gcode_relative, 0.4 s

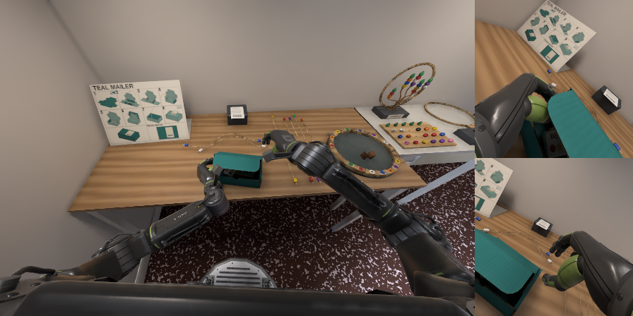R 501 -96 989, 33 25 -91, 92 11 37, 46, tips 15 16 124, 24 77 125, 6 77 125, -10 40 66, -21 39 60. L 514 110 890, 87 -31 -39, -33 -94 0, 0, tips 14 -39 124, 24 -53 125, 7 -53 125, -10 -43 56, -22 -42 51. Base. Head 2 50. Camera 98 1 1417, 64 2 -77, 4 -100 0

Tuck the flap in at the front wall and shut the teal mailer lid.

T1 G91 G1 X-21.0 Y89.3 Z11.0 A-11.0 B7.7 C3.4 S45.6
T2 G91 G1 X0.0 Y0.8 Z-0.1
